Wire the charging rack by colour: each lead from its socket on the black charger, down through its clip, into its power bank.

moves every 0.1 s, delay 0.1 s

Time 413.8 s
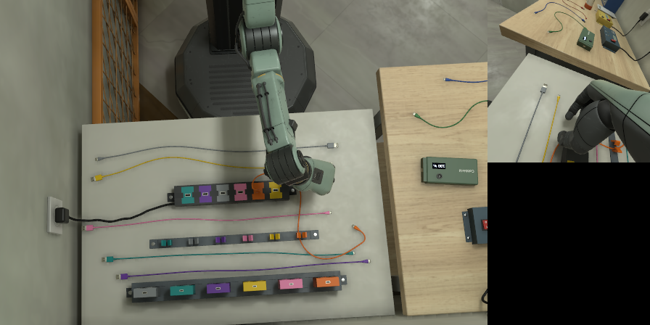C578 R537842314480596517592525470014t520532649i521579650m508553589r487548580e509803390

R480487502496529496500
R480486500497530495500
R480485498497530494500
R479484497496530494500
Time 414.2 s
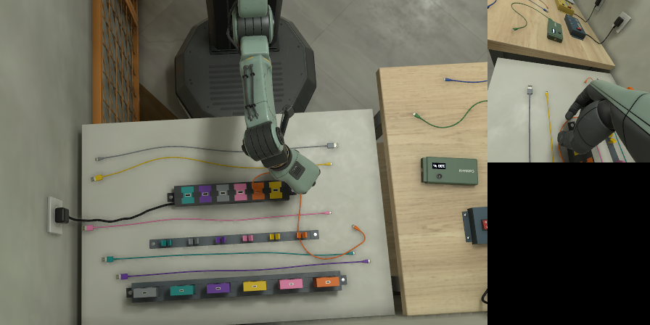C578 R529835314496598517571515431014t520532649i521579650m508553589r487548580e504807401

R477482498496530494500
R475481499496530494500
R473481500496529495500
R472482500496528496500
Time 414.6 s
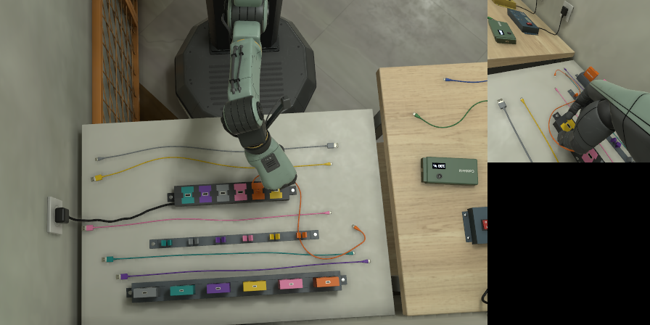C578 R520828313510599510538506408014t520532649i521579650m508553589r487548580e502810411

R476489501497524497500
R481497502497518498500
R489504501498510499500
R496507500
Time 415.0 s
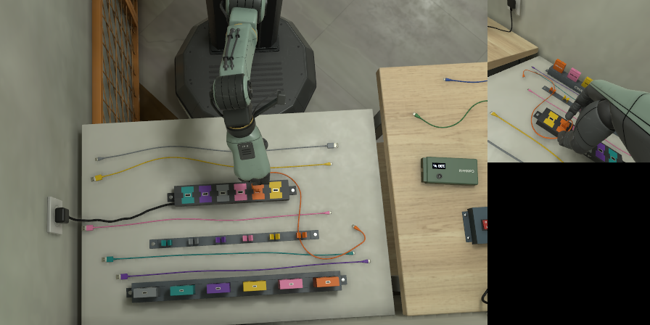C578 R511824313517598501507500400014t520532649i521579650m508553589r487548580e502811418

R499505500
hold
R500501500500500500500
hold
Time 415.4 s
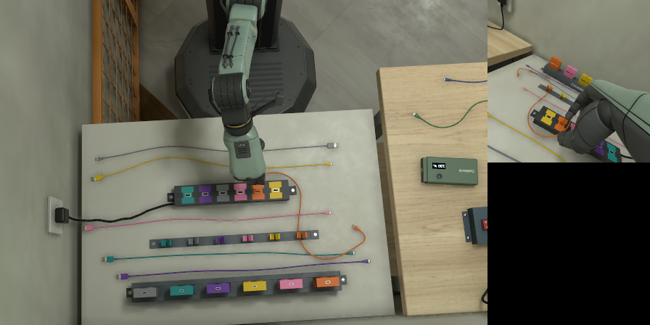C578 R510826313517598501506500400014t520532649i521579650m508553589r487548580e502811418

R500500500501501500500t500502500i500499500
R500500500502504501500t500505500i500496500
R499501500504508501500
R497501501508514502500t500504500i500496500
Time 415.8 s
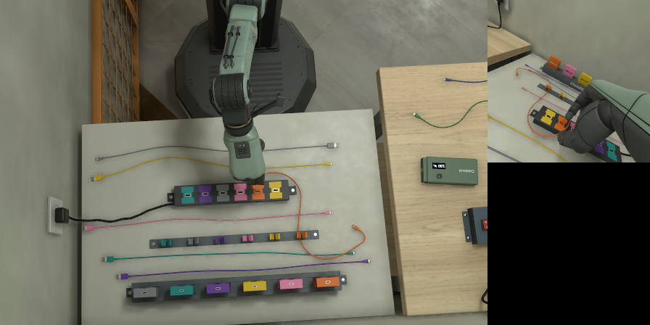C578 R510826313517599503499503400009t520536649i521576650m508553589r487548580e502811417

R494501500510520503500t500503499i500497499
R492500498508525503500t499500500i500499500
R491501498506528504500t500501500i500499500
R492502500503528505500t500506499i501494499m500500498r500500498
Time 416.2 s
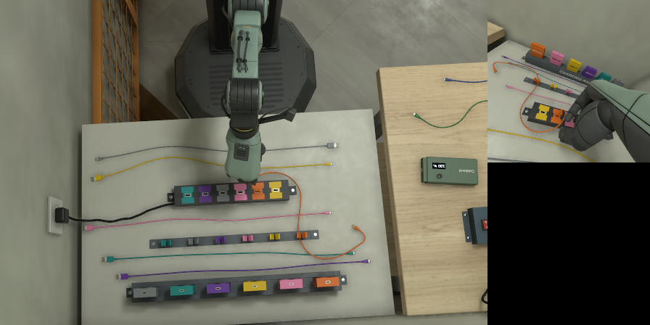C578 R506827313515598509463514408006t519538648i521574650m508553589r487548580e504810412

R494505503501528505500t500500501i500500501m500499500r499500500
R496508509498529505500t500502499i500498499r500500499
R499510515496529506500t500497501i500503501m500500501r500500501
R502511521493528506500
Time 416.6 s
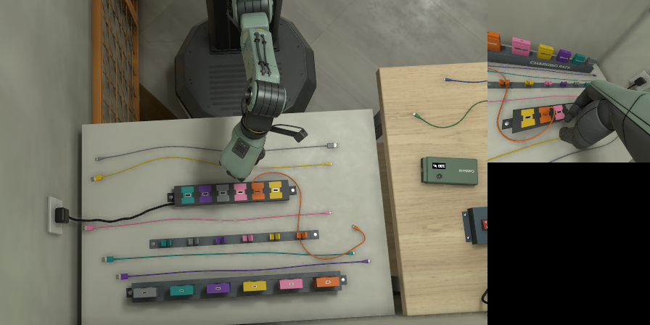C578 R504830317510599501426508433002t520540648i521572649m508552589r486548579e506810415

R503512523491527505500i500502501
R503511518489526503500
R503510509487524501500
R503509497486521498500
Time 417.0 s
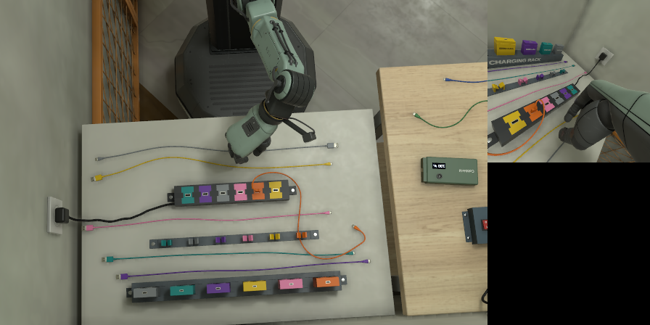C578 R505834323503599484407497463006t520538649i521574650m508553589r486548580e506811424

R503506486486518496500
R502504479487515495500
R501503477489511494500
R500502481492507495500
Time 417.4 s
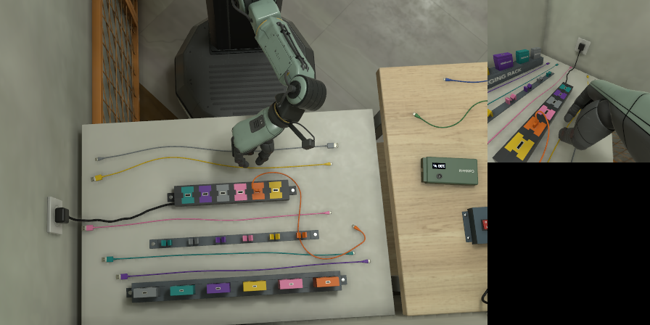C578 R506836316502593463401497489006t520538649i521574650m508553589r486548580e507811421

R500500488495504497500
R500499495498502499500
R500500499
hold
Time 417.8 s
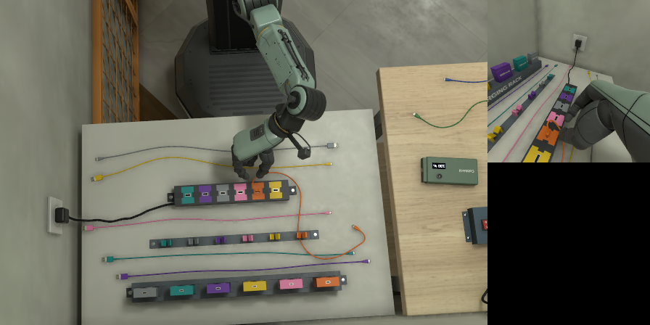C578 R506836311503591458400501495006t520538649i521574650m508553589r486548580e508811419

hold
R501504498
R501508496
R501511494
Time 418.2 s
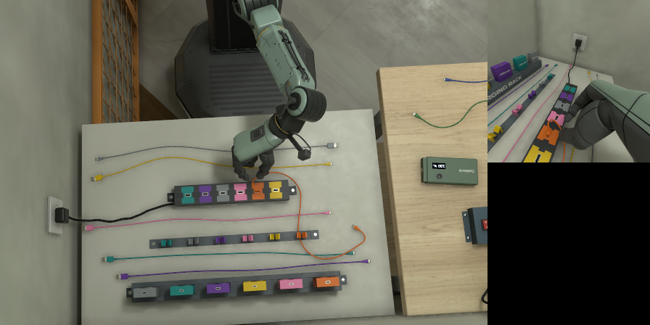C578 R506839310503591458400501495006t520538649i521574650m508553589r486548580e508811418

R501513493499499501500
R501513494
R501511495500500500500
R501507496
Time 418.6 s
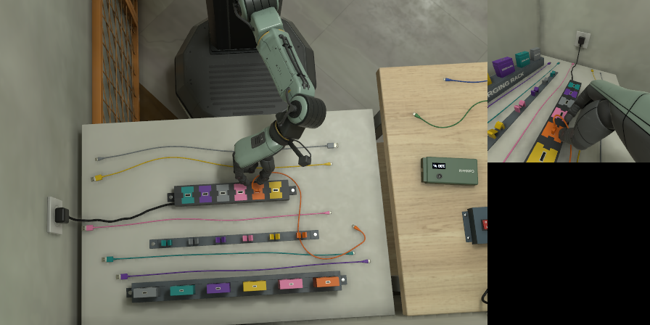C578 R507844307502591458400500494006t520538649i521574650m508553589r486548580e508811417

R500504497
R500502499
hold
hold
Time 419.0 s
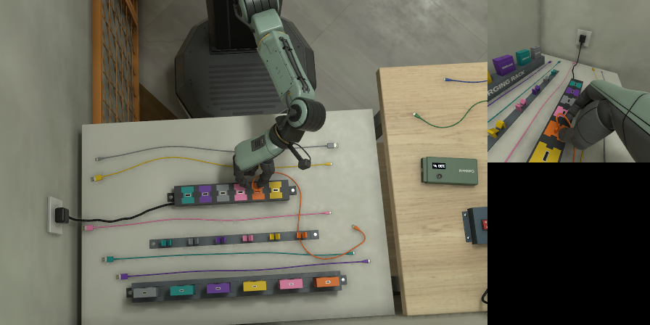C578 R507845307502590457400500494005t520539649i521574650m508553589r486548580e508811417

hold
Rt499503500i500498500
Rt499506500i500495500
Ri500494500
Rt499506500i500494500
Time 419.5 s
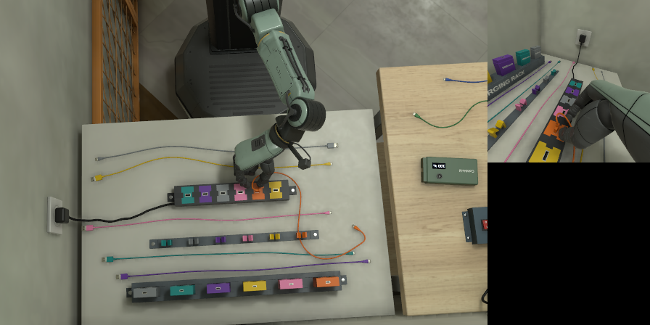C578 R507845307503590457400500494001t520542649i521571651m508553589r486548580e508811417

Rt499506500i501494500
Rt499506500i501494500
Rt499503499i500497499
Rt500509497i501491497m500500499r500500499
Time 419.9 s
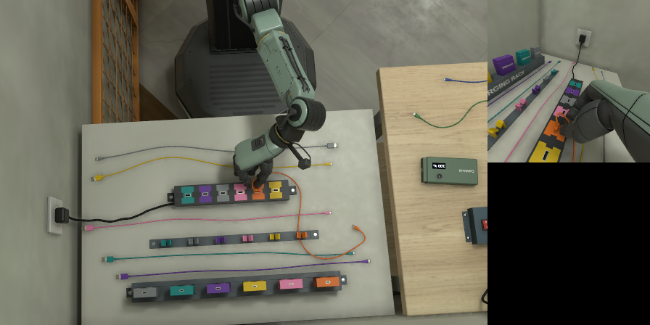C578 R507845307503590457400500494000t520547650i522564651m508553589r486548580e508811417

Rt500515495i502486495m500500496r500500496
Rt501519494i503482494
Rm500500496r500500496
Rm500500496r500500497
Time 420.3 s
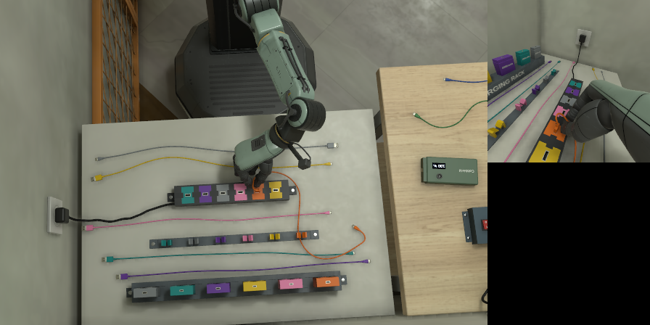C578 R507845307502590457400500494000t520549649i522562650m508553586r486548576e508811417

Rt501519493i503482493m500500496r500500497
Rm500500496r500501497
Rm500500496r500501497
Rr500501497
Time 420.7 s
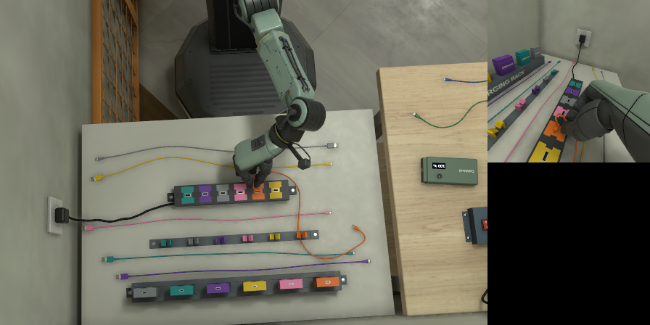C578 R507845307502590457400500494000t520549649i522562650m508553580r486549572e508811417

Rm500500497r500501497
Rm500501497r500501497
Rr500501498
Rr500502498
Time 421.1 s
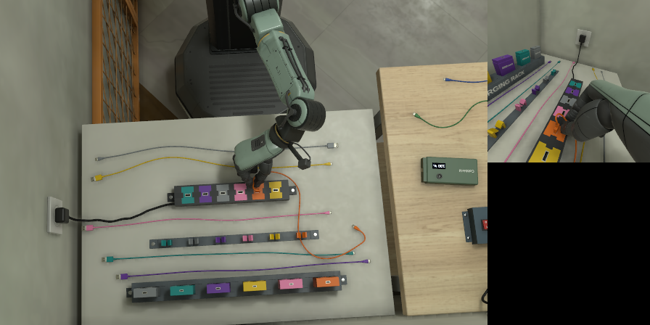C578 R507845307502590457400500494000t520549649i522562650m508553577r486550568e508811417

R501499501500499500500
R501497502499498499500
R502493504498497497500t502517494i503484494
R503491506498495496500t501512496i502489496m500500499
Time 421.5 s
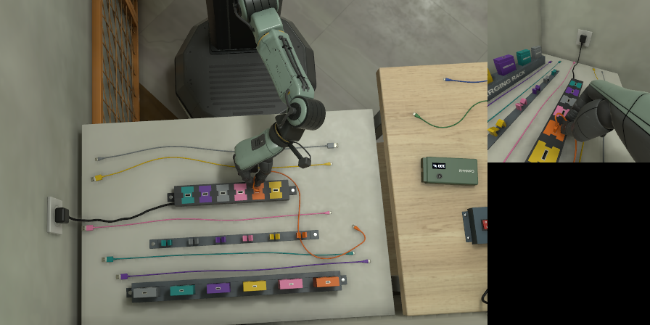C578 R507843308505590456400502492000t519549649i522562650m508554576r486552567e508811419

R503489507498494495500t501510497i502491497
R503488507497494495500i501491497
R504489508497494496500
R505489508497494496500
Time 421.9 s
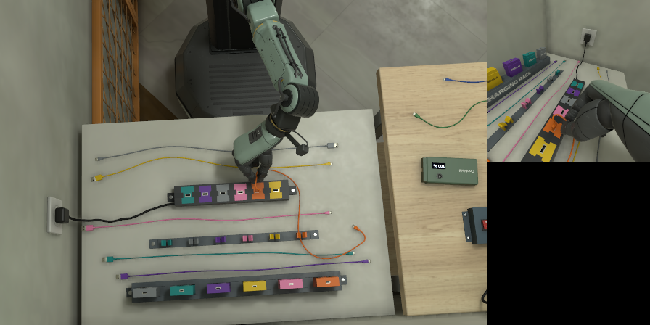C578 R510838311516587454402508482000t520549649i523562650m508554575r486552567e505811426

R507490508499494497500m500500501r500500501
R508490508499493499500
R510491508500492500500
R512491508500492500500t501511497i502489497
